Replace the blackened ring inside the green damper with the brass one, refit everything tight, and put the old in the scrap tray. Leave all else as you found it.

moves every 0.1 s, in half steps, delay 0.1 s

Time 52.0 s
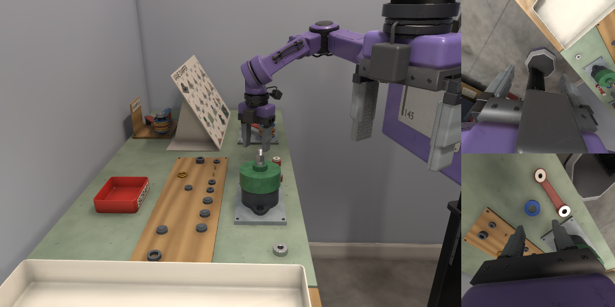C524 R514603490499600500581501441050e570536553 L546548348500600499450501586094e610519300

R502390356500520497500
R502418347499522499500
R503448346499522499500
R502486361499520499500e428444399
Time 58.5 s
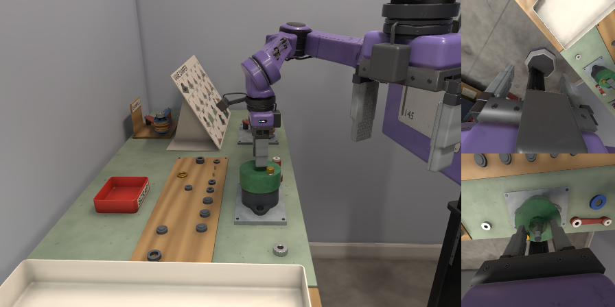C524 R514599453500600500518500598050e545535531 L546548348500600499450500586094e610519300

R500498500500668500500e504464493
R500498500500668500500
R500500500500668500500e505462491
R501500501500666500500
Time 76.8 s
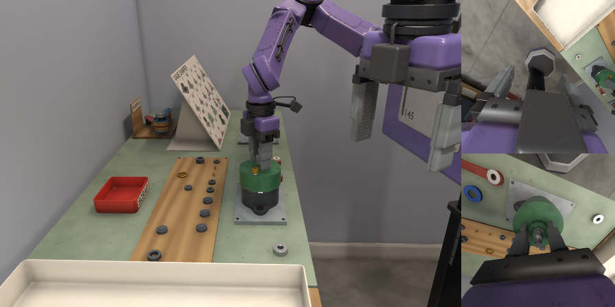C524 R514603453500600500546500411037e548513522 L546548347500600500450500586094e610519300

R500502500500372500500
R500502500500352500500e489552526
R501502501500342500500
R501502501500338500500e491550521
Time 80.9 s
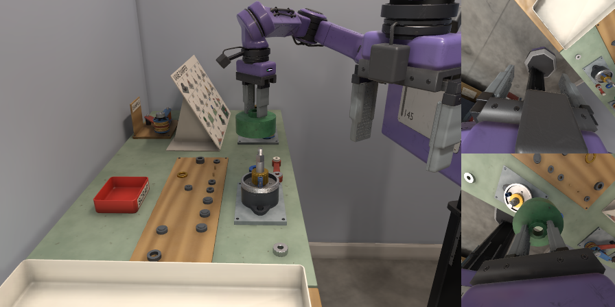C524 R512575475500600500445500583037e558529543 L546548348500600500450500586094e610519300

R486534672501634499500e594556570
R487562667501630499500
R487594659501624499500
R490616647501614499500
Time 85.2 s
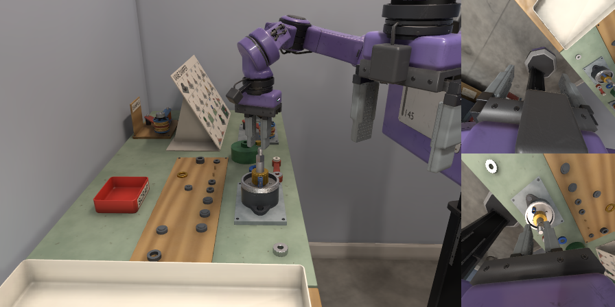C524 R513593446500600501408500540025e540536524 L546548347500600499450500586094e610519300

R501606490e490556493
R500578497e496546502
R500548500
hold
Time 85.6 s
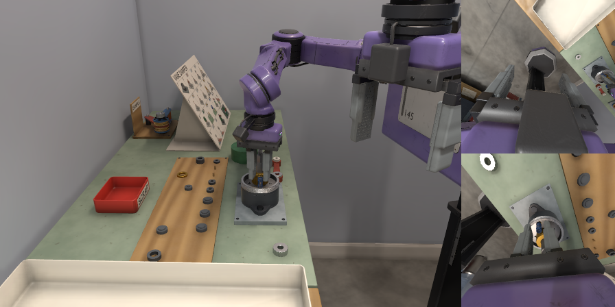C524 R513608443500600500406500534025e539544522 L546548348500600499450500586094e610519300

R500512500
hold
hold
hold
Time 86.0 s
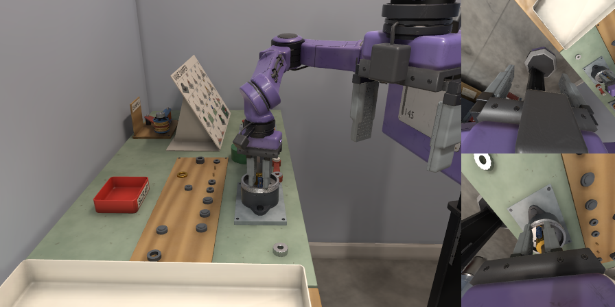C524 R513611443500600500406500534025e539545522 L546548348500600499450500586094e610519300

hold
R500500500500500500475
hold
hold
hold
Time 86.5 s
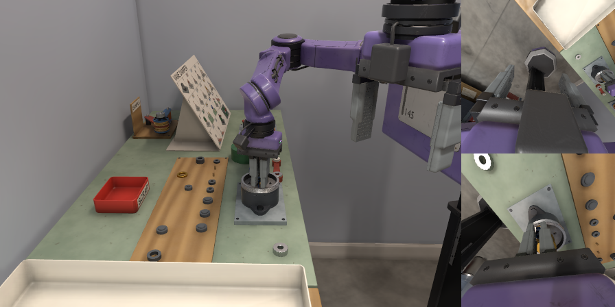C524 R513611443500600500406500534011e539545522 L546548348500600500450500586094e610519300

R500490500
R501474501
R500462500
R500458500
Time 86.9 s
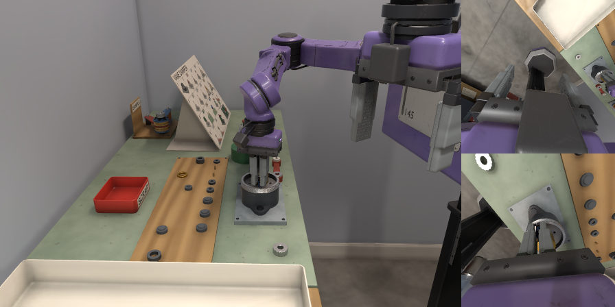C524 R513608443500600500406500534011e539543523 L546548348500600499450500586094e610519300

R494466494500512500500
R487478482500532500500
R474490467500564500500e483484459
R459496447500598500500e477478440
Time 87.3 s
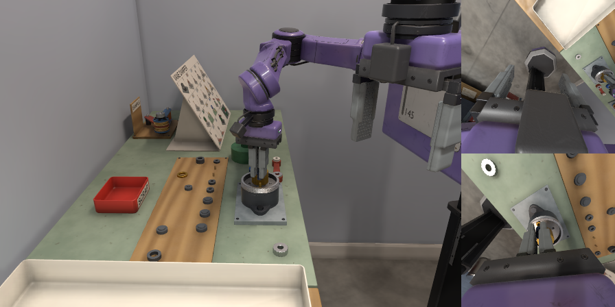C524 R512604442500600500409500542011e539541522 L546548348500600499450500586094e610519300

R446500432500626500500e474472420
R437504421500646500500e473466403
R437524418500650500500e475480396
R439554422499644501500e478500399
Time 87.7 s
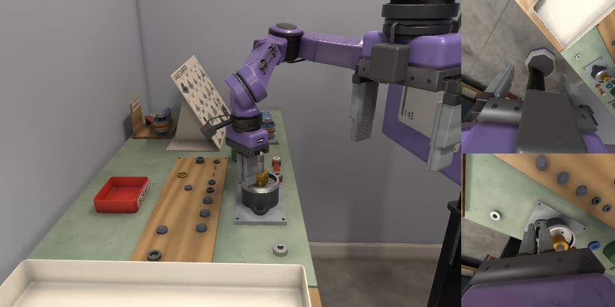C524 R504604432501600500452500588011e535537511 L546548348500600499450500586094e610519300

R449588435500620503500e482524411
R462610453500588503500e487540430
R477610472499556501500e490550452
R488592486
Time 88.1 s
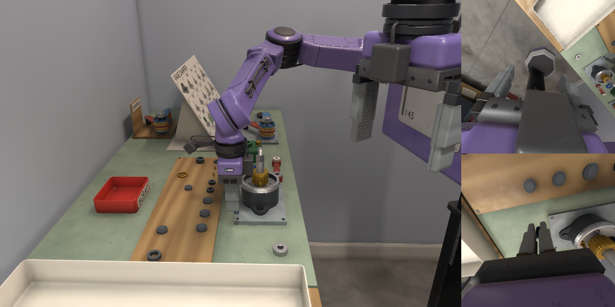C524 R496618422501600500515499599011e531540495 L546548347500600499450500586094e610519300

R496564496499512501500
R500538500
R501520501
hold
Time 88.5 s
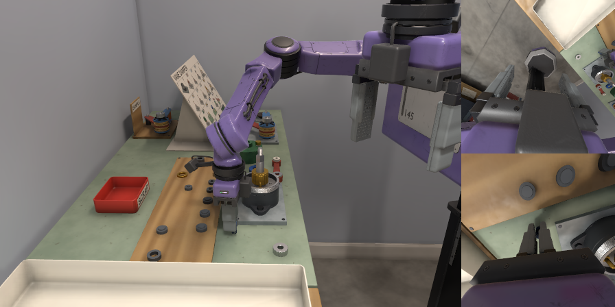C524 R495627422500600500520500598011e531544493 L546548348500600499450500586094e610519300

hold
hold
R500500500500500500514
hold
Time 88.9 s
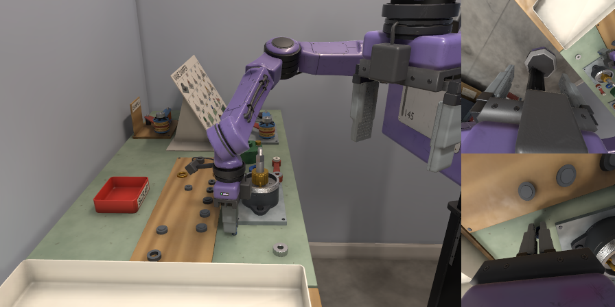C524 R495627422500600500520500598025e531544493 L546548348500600499450500586094e610519300

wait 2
R500498500
R500484500
R501464501
R503426506500506500500
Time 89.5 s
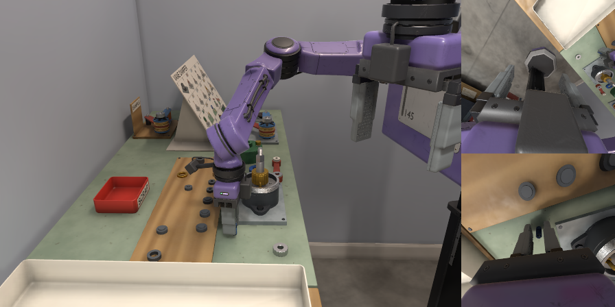C524 R495626422500600500520500598025e531544493 L546548348500600500450500586094e610519300

R507392515500516500500e508442530
R518364539500538500500
R529352563500562500500
R541352591501586499500
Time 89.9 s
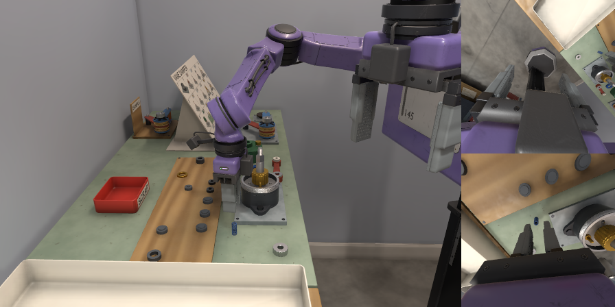C524 R497608426499600500534501594025e533532500 L546548347500600500450500586094e610519300

R550360610501606499500e562392609
R559380630500624497500e578402621
R565406641500636497500e591418625
R565452641500638497500e592444621
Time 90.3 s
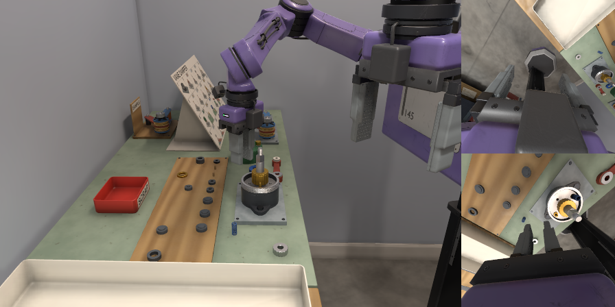C524 R505588443499600499581501559025e543517517 L546548347500600500450500586094e610519300

R563500631500630497500e582474608
R551558603500604497500e553506581
R536602573501574496500e523528552
R521622542503542497500e493538521
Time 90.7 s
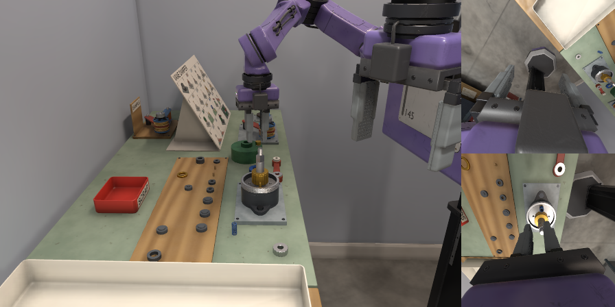C524 R513589459499600499600501507025e553514529 L546548348500600500450500586094e610519300

R509618520
R504594507
R504568501500502500500
R503540500
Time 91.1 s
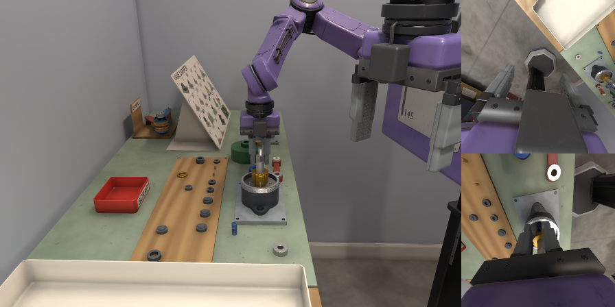C524 R515608463500600500600500494025e551520531 L546548347500600500450500586094e610519300

R501522501
hold
hold
hold
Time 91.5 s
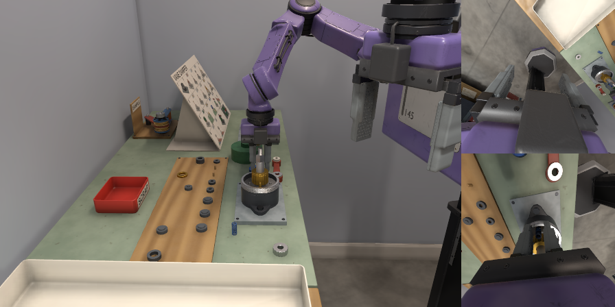C524 R515611463500600500600500494025e550521531 L546548348500600499450500586094e610519300

hold
R500498500500500500475
hold
hold
hold
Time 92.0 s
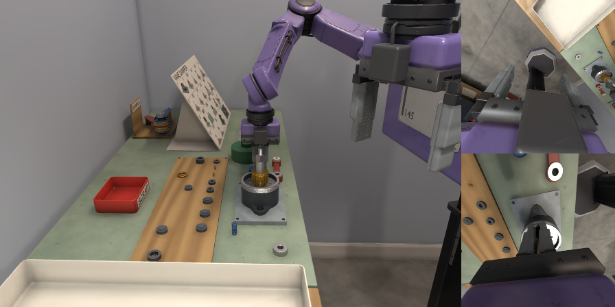C524 R515610463500600500600500494011e550521531 L546548348500600499450500586094e610519300

R500498500
R501484499
R501462499
R500422500e523474511
R501386499e534462513
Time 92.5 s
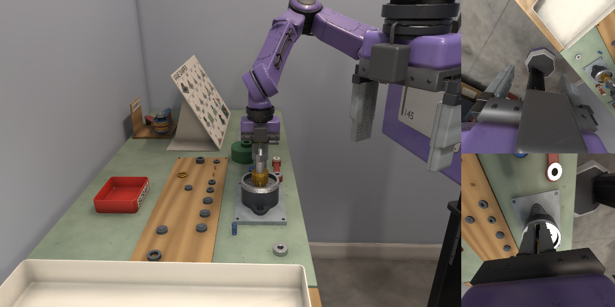C524 R515606463500600500600500494011e552519532 L546548348500600499450500586094e610519300

R503364491500506500500e537452508
R508364480500516500500
R518398449501538499500
R530442416501562499500
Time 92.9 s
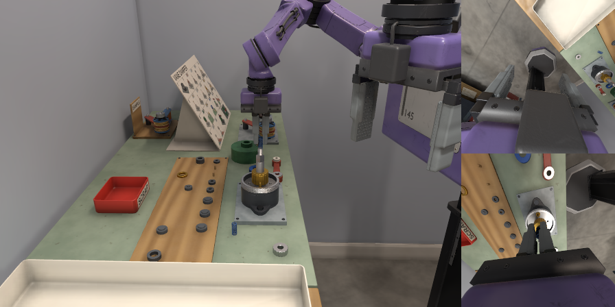C524 R516586461499600500599501488011e557511531 L546548348500600499450500586094e610519300

R542504383501586499500e476434392
R547554363500602500500e464446364
R550598357499606499500e455466344
R549624361497604500500e454484330
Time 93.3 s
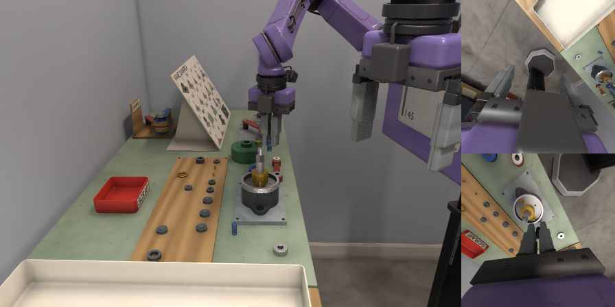C524 R522590442500600501583501444011e552502512 L546548347500600499450501586094e610519300

R546644373497596500500e456506326
R542652389499584501500e462526328
R533648416496564502500e466542355
R524636443496542502500e473550386
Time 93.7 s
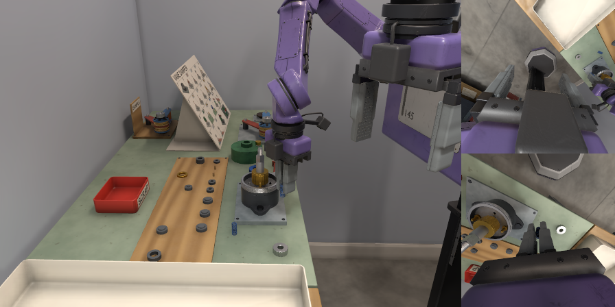C524 R527609426500600502552501414011e547502492 L546548347500600499450501586094e610519300

R513606469496524502500e480546426
R507576487
R503546497
R500526500
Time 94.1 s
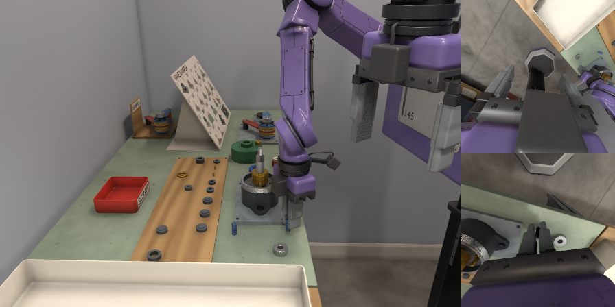C524 R529625420500600500539500408011e542509477 L546548348500600499450500586094e610519300

R500512500500500500500
hold
hold
hold
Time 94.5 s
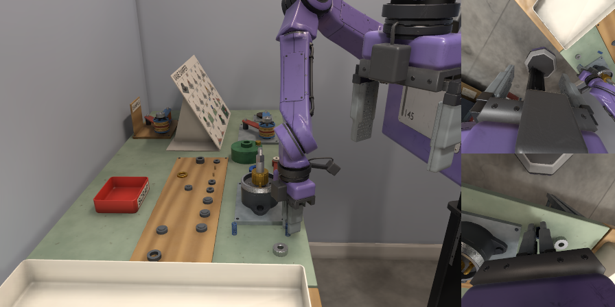C524 R529627420500600500539500408011e542510476 L546548347500600500450500586094e610519300

R500500500500500500514
hold
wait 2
R500492500
R501478501
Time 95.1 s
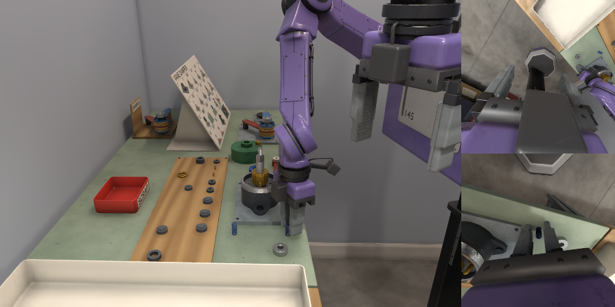C524 R529627420500600500539500408025e542510476 L546548347500600500450500586094e610519300

R499448504500502500500
R496412510500508500500
R488380524500524500500e536436564
R479358546500546500500e552424582
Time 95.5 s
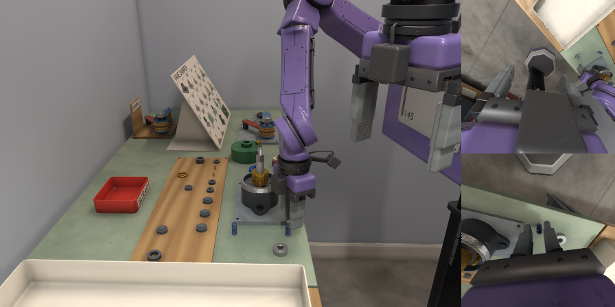C524 R529619421500600500537500407025e545504481 L546548347500600500450500586094e610519300

R467354573500570500529e565422594
R456356596500592500500e577424596
R448370613501608499500e583432590
R444388623500620497500e583442578
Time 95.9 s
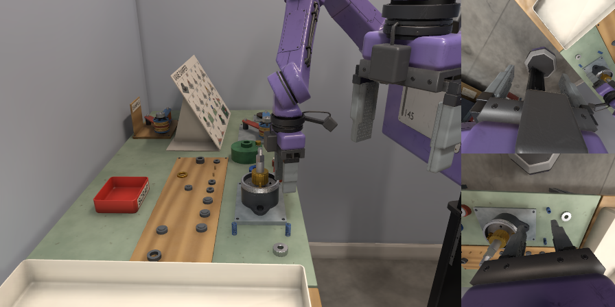C524 R524597431499600500502500400054e556492495 L546548347500600500450500586094e610519300

R445422619500618497500e569456558
R452464603501604499500e546472536
R462516577501578499500
R476568549503548500500
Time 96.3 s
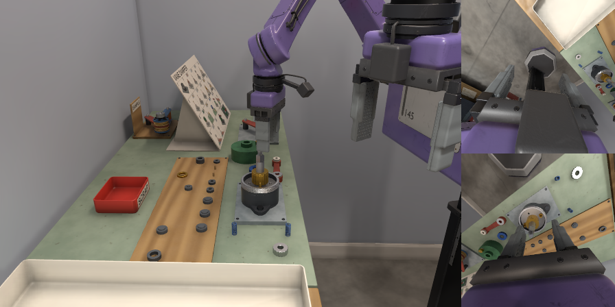C524 R517586447500600499451499413054e564487502 L546548348500600500450500586094e610519300

R488602524
R496614510
R500602503
R501578501e463528478
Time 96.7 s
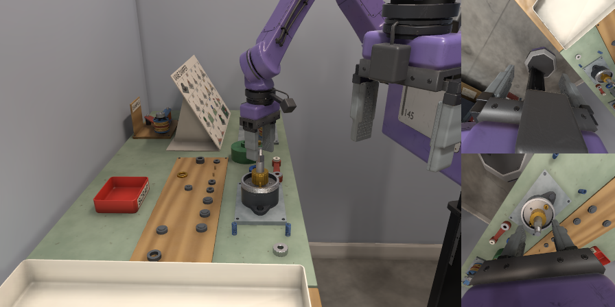C524 R514600453500600501434501425054e558491497 L546548347500600499450500586094e610519300

R500552500499500501500e474520489
R500528500
R500514500
hold
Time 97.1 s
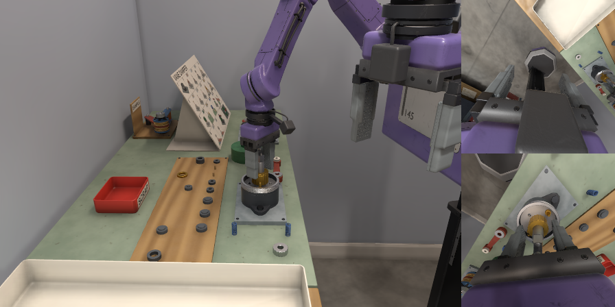C524 R514608453500600500434500425054e555493496 L546548348500600499450500586094e610519300

hold
hold
R500500500500500500477
hold
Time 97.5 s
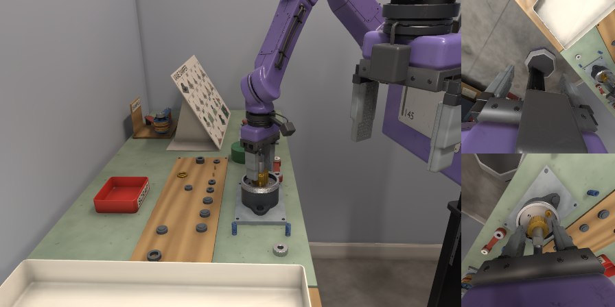C524 R514608453500600500434500425050e555494496 L546548347500600500450500586094e610519300

hold
hold
R500500500500494500500
R500500500500464500500
R500500500500426500500
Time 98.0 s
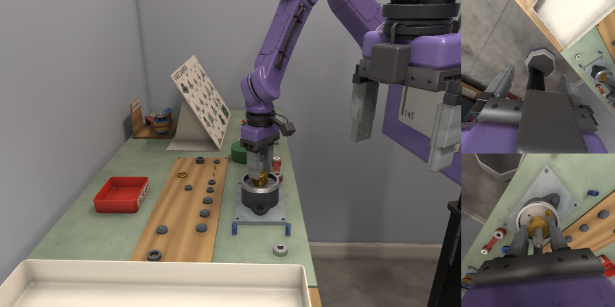C524 R514608453500600500435500424041e555494496 L546548348500600499450500586094e610519300

R500500500500384500500e477532559
R500500500500356500500
R500500500500340500500e472554579
R500500500499334499500
